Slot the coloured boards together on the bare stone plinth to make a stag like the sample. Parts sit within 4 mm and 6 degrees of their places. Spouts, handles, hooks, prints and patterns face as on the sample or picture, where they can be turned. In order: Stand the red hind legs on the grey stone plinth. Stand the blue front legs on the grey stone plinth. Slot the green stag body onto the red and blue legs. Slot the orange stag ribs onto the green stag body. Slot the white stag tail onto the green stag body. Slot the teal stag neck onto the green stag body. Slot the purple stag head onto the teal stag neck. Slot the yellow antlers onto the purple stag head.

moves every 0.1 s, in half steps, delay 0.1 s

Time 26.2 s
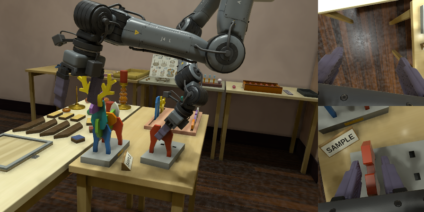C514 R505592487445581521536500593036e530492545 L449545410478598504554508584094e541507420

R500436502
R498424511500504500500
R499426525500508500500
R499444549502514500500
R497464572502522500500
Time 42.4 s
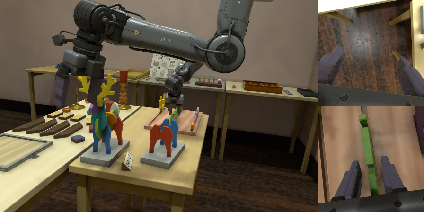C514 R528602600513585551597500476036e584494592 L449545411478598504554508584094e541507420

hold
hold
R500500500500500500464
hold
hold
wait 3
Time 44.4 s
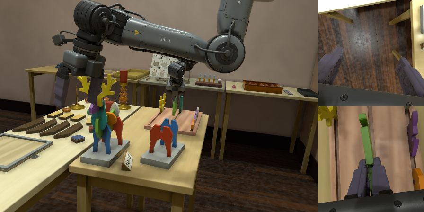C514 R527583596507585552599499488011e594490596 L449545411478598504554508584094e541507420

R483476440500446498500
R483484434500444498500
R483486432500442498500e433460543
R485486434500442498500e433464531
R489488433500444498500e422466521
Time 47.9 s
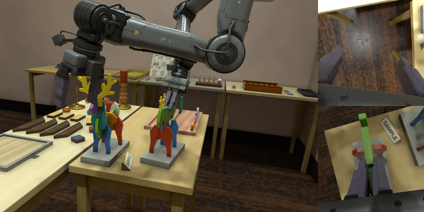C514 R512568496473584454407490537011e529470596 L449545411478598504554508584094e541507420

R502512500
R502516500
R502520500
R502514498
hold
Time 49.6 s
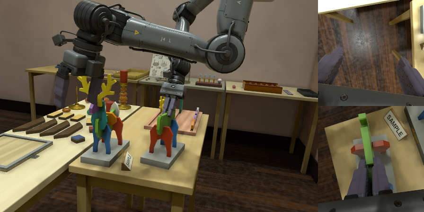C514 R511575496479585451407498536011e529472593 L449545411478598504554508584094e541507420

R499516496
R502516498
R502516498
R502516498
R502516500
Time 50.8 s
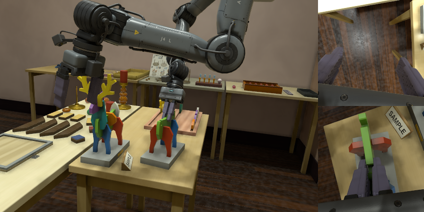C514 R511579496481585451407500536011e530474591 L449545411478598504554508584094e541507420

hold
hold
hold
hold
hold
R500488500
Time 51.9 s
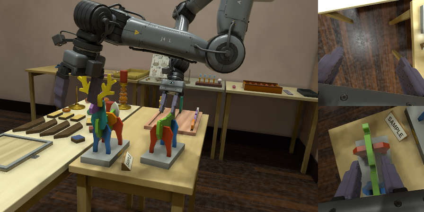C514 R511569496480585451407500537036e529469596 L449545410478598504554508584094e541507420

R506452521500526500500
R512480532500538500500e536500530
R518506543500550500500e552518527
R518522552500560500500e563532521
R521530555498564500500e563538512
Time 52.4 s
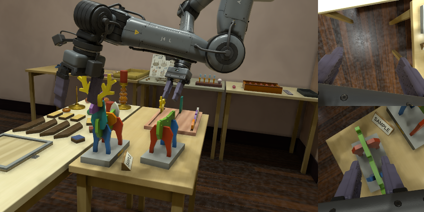C514 R514560504467585459422500562036e537467604 L449545411478598504554508584094e541507420

R521530557500564502500e556538504
R524530561500564502500e552542494
R523530559500564502500e563548488
R526530560500564502500e557550479
R526530560500564502500
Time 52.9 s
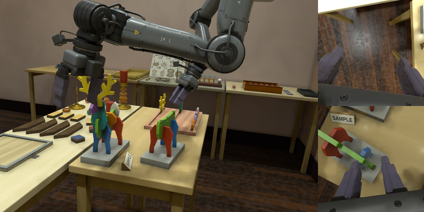C514 R520567520449585484472501596036e554478605 L449545411478598504554508584094e541507420

R524530561502564502500
R525530558502564500500
R527530558500564502500
R527530558500564502500
R529530558502564502500
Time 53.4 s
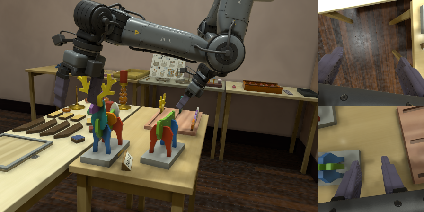C514 R527575537449585517532500595036e563488597 L449545411478598504554508584094e541507420

R529530558502564502500e517526470
R531530555500564500500e510516480
R531530557502562500500e509506492
R531530557502562500500e523502502
R531528555500564500500e552502505
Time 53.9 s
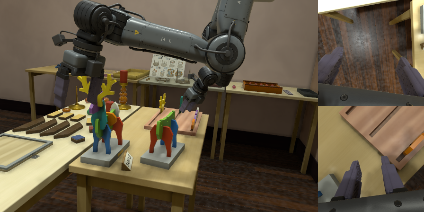C514 R536584552468584543580500559036e568494591 L449545411478598504554508584094e541507420

R534528553500564500500
R534528551500562500500
R534530549500560500500
R531530547500556500500
R523530538502544500500
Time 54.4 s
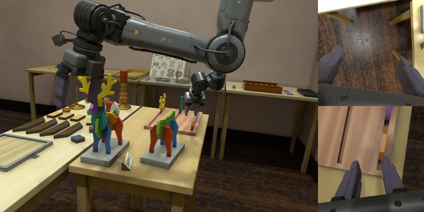C514 R546592567499584554600500503036e588496588 L449545410478598504554508584094e541507420

R515528528502532500500
R507520515500518502500
R503514506500508502500
R500508502
hold
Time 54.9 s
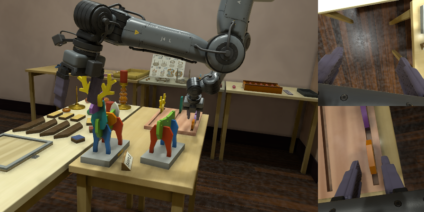C514 R550599573513584553597500476036e598499579 L449545411478598504554508584094e541507420

hold
hold
R500506500
R500514500
R502526498
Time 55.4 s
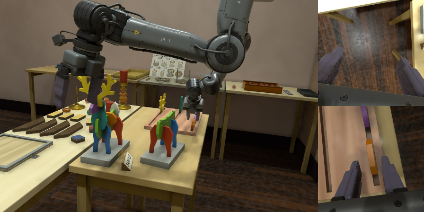C514 R550600573513584553597500476036e598499579 L449545411478598504554508584094e541507420

R502534500
R502536498
R500532500
R498524500
R498514500
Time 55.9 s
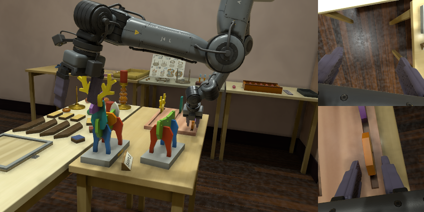C514 R550609573513584553597500476036e598502572 L449545410478598504554508584094e541507420

R500506500
hold
hold
R500500500498500500464
hold
hold
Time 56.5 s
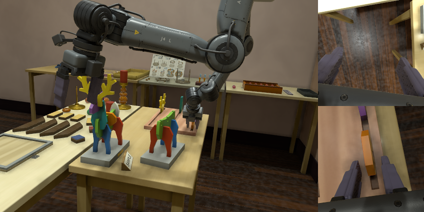C514 R550610573513584553597500476036e598503570 L449545411478598504554508584094e541507420

hold
hold
hold
hold
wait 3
R500488500
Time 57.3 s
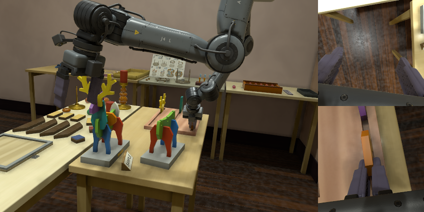C514 R550610573513584552597500476011e598503570 L449545411478598504554508584094e541507420

R498474500
R500452502
R498432500e499482549
R495420495500496500500
R491416483500492500500
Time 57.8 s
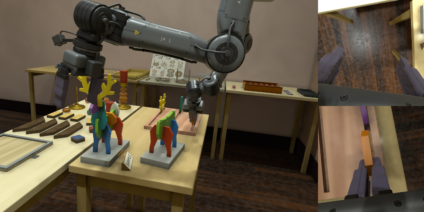C514 R550600573512584552597500476011e599500578 L449545411478598504554508584094e541507420

R484424468500482498500e414464585
R476436450500472498500e395466569
R469450431500462498500e385474538
R462460418498454498500e386484509
R459464410498450498500
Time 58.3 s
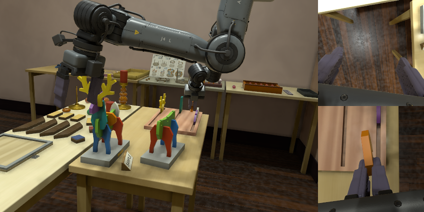C514 R544581562501585553600500498011e575491596 L449545411478598504554508584094e541507420

R456466408498450500500
R456466407498450500500
R458466406498450498500
R458466406498450498500
R458466406498450498500e443498456
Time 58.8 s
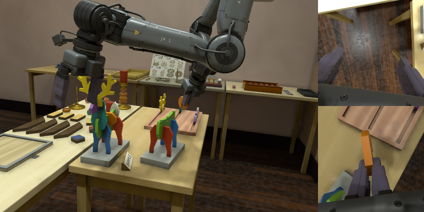C514 R533571536477586546589500545011e549489590 L449545411478598504554508584094e541507420

R458464406498450498500e451500456
R458464404498450498500e462500458
R460468406498452498500
R463472409498454498500
R469488424500460498500
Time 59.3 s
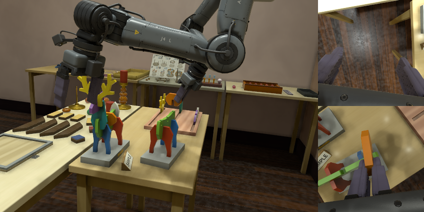C514 R521561510460587529559500581011e537489578 L449545411478598504554508584094e541507420

R477506443500468500500
R485524464498480500500
R493536483498492500500
R499532494
R500524498500498500500
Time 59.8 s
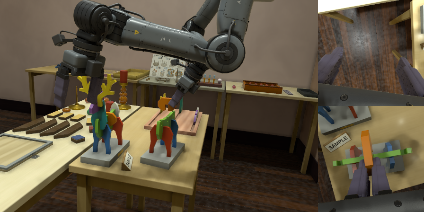C514 R516564496455587518537500593011e539493572 L449545411478598504554508584094e541507420

R500512500
R500504502
hold
hold
R500504500
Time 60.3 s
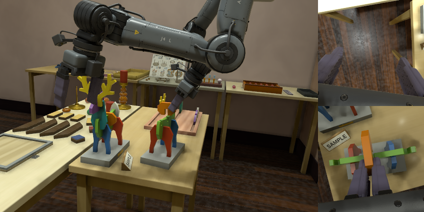C514 R516568496455587518536500593011e540494571 L449545411478598504554508584094e541507420

R500510500
R500512500
R500512500
R500510500
R502508500
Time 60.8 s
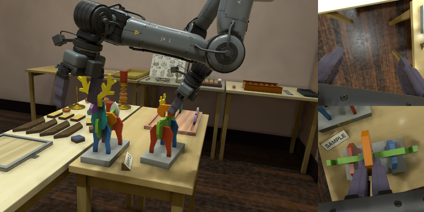C514 R516570496455587518536500593011e541494571 L449545411478598504554508584094e541507420

R502510500
R502512500
R502510500
hold
hold
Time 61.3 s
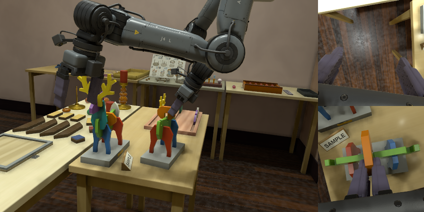C514 R516572496454587518536500593011e541495570 L449545411478598504554508584094e541507421

hold
R502506500
R502510502498500498500
R502514502
R502514500
R504514499502500500500
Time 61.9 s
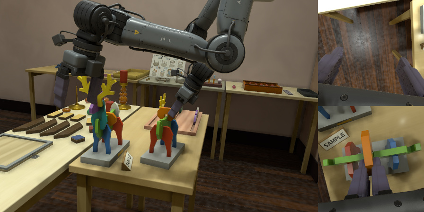C514 R516574496454587517536501593011e542495570 L449545411478598504554508584094e541507420

R504514499503500504500
R502514500501500506500
R502514502503500506500
R502516502503500504500
R500514502
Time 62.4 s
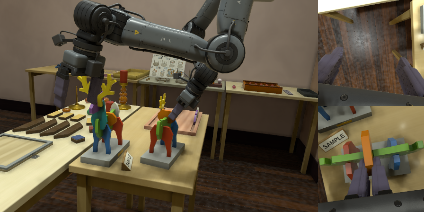C514 R517576496450584519536500593011e538494566 L449545411478598504554508584094e541507420

R500514502500500500500
R500514502
R500514502
R500514502
R500514502
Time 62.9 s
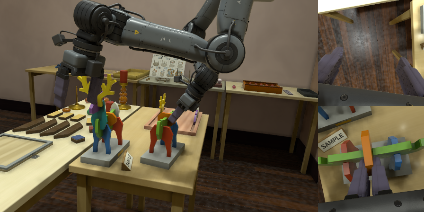C514 R517579496449584519536500593011e539495565 L449545410478598504554508584094e541507420

R500514502
R502514502
R502512502
hold
hold
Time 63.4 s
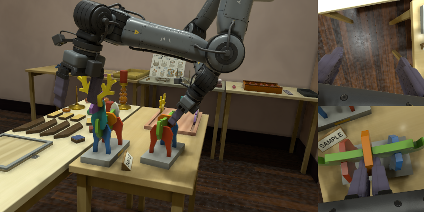C514 R517581496449583520537500593011e539495564 L448545411478598504554508584094e541507420

R500500500500500498500
hold
hold
hold
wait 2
R500500500500500500525
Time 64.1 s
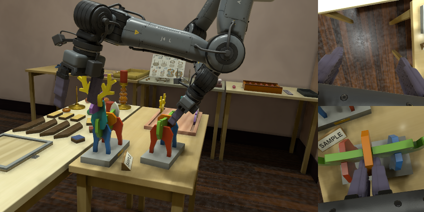C514 R517581496449584520536500593011e540496564 L449545411478598504554508584094e541507420

hold
hold
hold
hold
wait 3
R500492500
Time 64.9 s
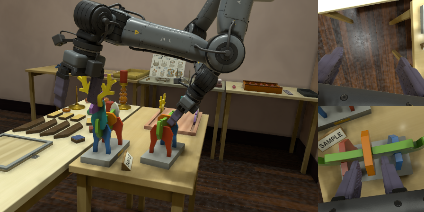C514 R517581496449584520537500593036e540496564 L449545411478598504554508584094e541507420

R500482502
R500466502
R500452502
R502446510500502500500
R506450523500506500500
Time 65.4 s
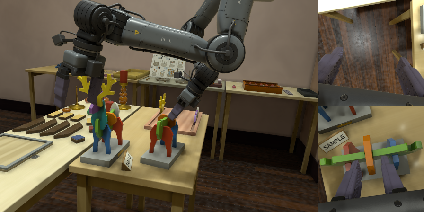C514 R517574496449584520536500593036e536493566 L449545411478598504554508584094e541507420

R514466544500512500500
R520484565502518500500
R528504586502526500500
R533516600500530502500
R534520606500530502500e509480549
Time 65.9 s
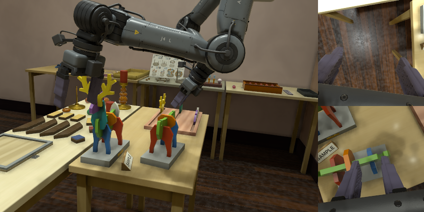C514 R521566510453584527549500587036e533487576 L449545410478598504554508584094e541507420

R534520606502530500500
R536520603502530500500
R538522605502530502500
R536522605502530502500
R534520606500530500500
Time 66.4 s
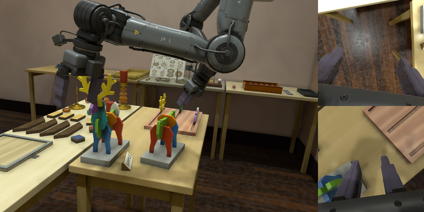C514 R531572540461583540572500569036e539482591 L449545411478598504554508584094e541507420

R536520605500530500500
R538520603502530500500
R537522601502530500500
R537522601500530502500
R536520603500530502500e622486534
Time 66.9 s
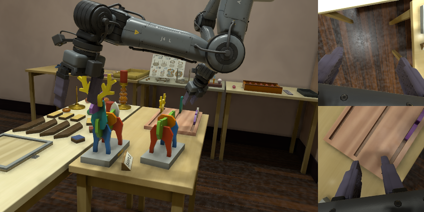C514 R541578568475583550589500545036e561477608 L449545410478598504554508584094e541507420

R535520601502530500500e623480524
R538520603502530500500
R531518602500528502500
R533518600500528502500
R533520602502530502500
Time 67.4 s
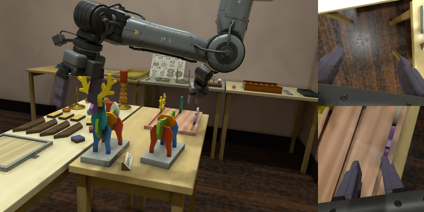C514 R551584597490582556598500518036e591471614 L449545411478598504554508584094e541507421

R533520602502530500500
R533518602500530500500
R535520597500530500500
R533522589500528500500
R525524571500522500500
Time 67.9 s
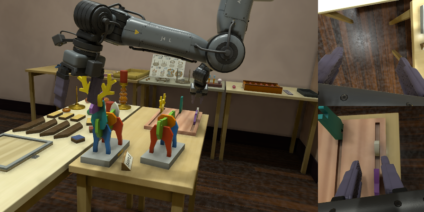C514 R561589625506581558599500490036e603469613 L449545411478598504554508584094e541507421

R518522552502516500500
R509518529
R502514512500502500500
R501508504
hold
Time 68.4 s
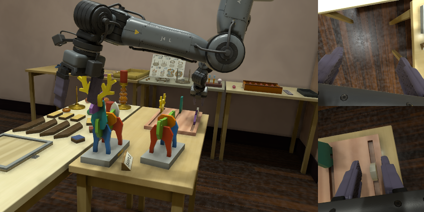C514 R566595638514581557597500477036e603472610 L449545411478598504554508584094e541507421

hold
R500508498
R500518498
R500528498500502500500
R500532498
